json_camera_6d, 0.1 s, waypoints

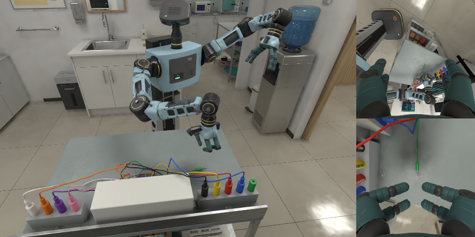R 120 129 858, 1 83 56, -40 -51 76, 20, tips 19 -18 109, 19 18 109, -19 18 109, -19 -18 109. L 412 -276 999, -33 88 33, 57 47 -67, 112, tips 19 66 131, 19 -66 131, -19 -66 131, -19 66 131. Base. Camera 734, -1 -82 -57
{"right": {"position": [0.120, 0.129, 0.858], "rotation": [-0.917, 0.229, -0.328, -0.400, -0.510, 0.762], "gripper": 0.020, "thumb": [0.019, -0.018, 0.109], "index": [0.019, 0.018, 0.109], "middle": [-0.019, 0.018, 0.109], "ring": [-0.019, -0.018, 0.109]}, "left": {"position": [0.412, -0.276, 0.999], "rotation": [0.751, 0.029, 0.660, 0.574, 0.466, -0.673], "gripper": 0.112, "thumb": [0.019, 0.066, 0.131], "index": [0.019, -0.066, 0.131], "middle": [-0.019, -0.066, 0.131], "ring": [-0.019, 0.066, 0.131]}, "base": [0.000, 0.000, 0.000]}

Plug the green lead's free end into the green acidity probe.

{"right": {"position": [0.110, 0.133, 0.858], "rotation": [-0.917, 0.228, -0.328, -0.400, -0.518, 0.756], "gripper": 0.020, "thumb": [0.019, -0.018, 0.109], "index": [0.019, 0.018, 0.109], "middle": [-0.019, 0.018, 0.109], "ring": [-0.019, -0.018, 0.109]}, "left": {"position": [0.412, -0.275, 1.000], "rotation": [0.752, 0.029, 0.658, 0.572, 0.466, -0.674], "gripper": 0.112, "thumb": [0.019, 0.066, 0.131], "index": [0.019, -0.066, 0.131], "middle": [-0.019, -0.066, 0.131], "ring": [-0.019, 0.066, 0.131]}, "base": [0.000, 0.000, 0.000]}
